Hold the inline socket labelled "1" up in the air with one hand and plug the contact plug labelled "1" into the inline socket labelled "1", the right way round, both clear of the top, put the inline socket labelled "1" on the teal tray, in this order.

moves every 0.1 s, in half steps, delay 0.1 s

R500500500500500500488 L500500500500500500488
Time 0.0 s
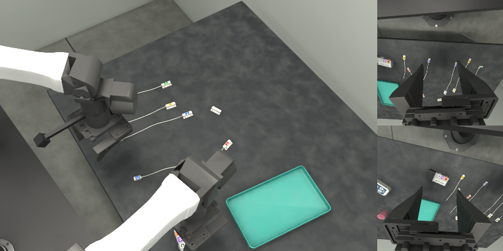C560 R501720308500600502435498576075 L448720359501600501436500577075

R502512521498498502500 L492510521500506502500
R505528550495494505489 L481524555497516506483
R508544575493492507500 L472536582496522509500
R509552583495492507488 L470536592494524509488
R507554583495492507500 L473532588495524507500
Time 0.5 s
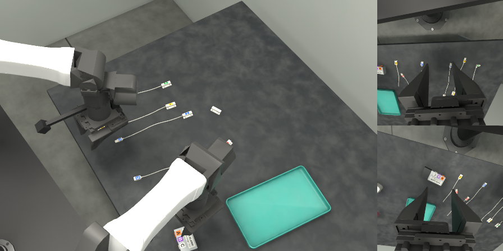C560 R501726316496600497432499573042 L444726370495600500444498583041

R507554583495494507488 L476532585493526507489
R506558585495494507500 L475534587492526509500
R505564580495494507500 L473542588494524511500
R504570576495494507500 L470548592493524513500
R503574572495494507500 L467550596493524513500
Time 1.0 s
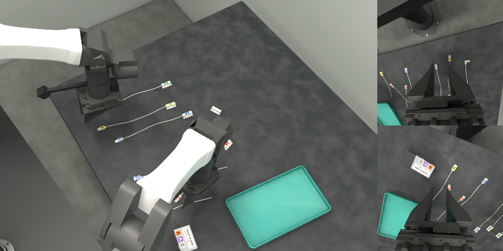C560 R503741336490599490427500569028 L437734394487599497465499594029

R501580561497496507500 L467546596496526511500
R498586551497496507500 L468544592496526511500
R496570534 L477534569496520509500
R496540522 L489522539
R498514512
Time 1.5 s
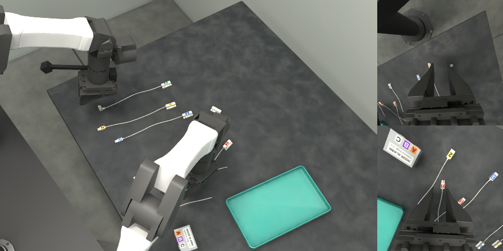C560 R503757345487598486425500566028 L430741411479598495482501598029

R498508510
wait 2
R492518509502498502500
R484534509501494504500
R482546507501492504500
R486550499
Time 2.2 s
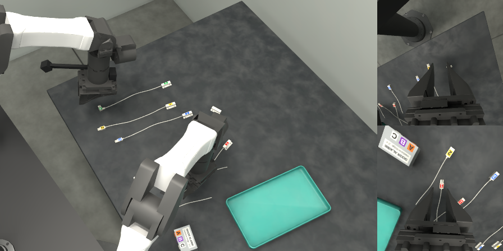C560 R502759346487598487424499564028 L430741411479598495482501598029

R491544496
R491534496
R493526497
hold
hold
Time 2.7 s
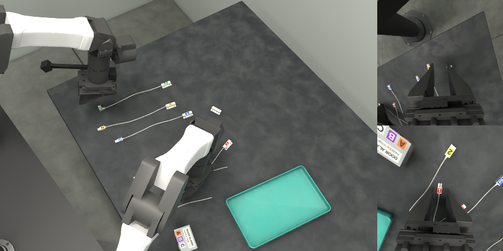C560 R502765346488598487423499564028 L430741411479598495482501598029

R492514498499498504472
hold
hold
hold
hold
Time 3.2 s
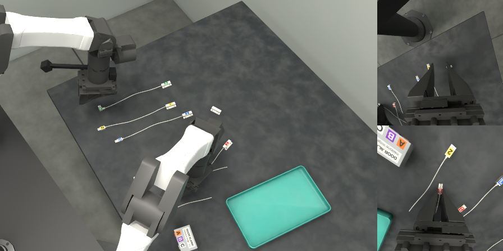C560 R501765346487598487423498563009 L430741411479598495482501598029

hold
R492478509499508504500
R488442522500516502500
R476428542500526500500
R465438556502534500500
R455456563502538502500
R451476564499538504500
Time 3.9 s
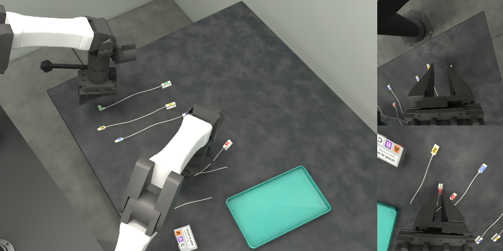C560 R497752354486599490436498577009 L430741411479598495482501598029

R445492565497538504500
R439500564497536504500
R433506565497538504500
R431512564497538506500
R423518563497538506500
